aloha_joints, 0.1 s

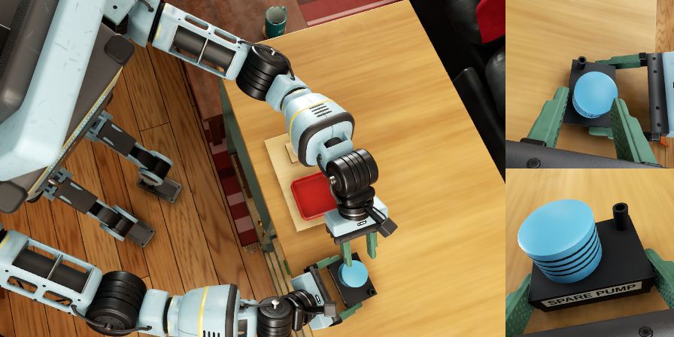R joints 86 0 -43 42 -107 41 -43, 753 36 20, 52 70 -49, 80 -60 -2, 100. L joints 95 16 -47 65 -121 68 -7, 737 87 121, 51 -46 -73, -66 -75 1, 42. Torso joints 407. Camera 564 -84 972, -12 25 -96, 87 49 2
[1.660, 0.282, -0.816, 1.136, -2.108, 1.194, -0.128, 0.38, 1.509, 0.005, -0.743, 0.729, -1.863, 0.717, -0.744, 0.91, 0.407]

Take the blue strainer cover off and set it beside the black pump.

[1.660, 0.281, -0.816, 1.135, -2.107, 1.195, -0.129, 0.38, 1.510, 0.003, -0.744, 0.727, -1.863, 0.717, -0.745, 0.77, 0.407]
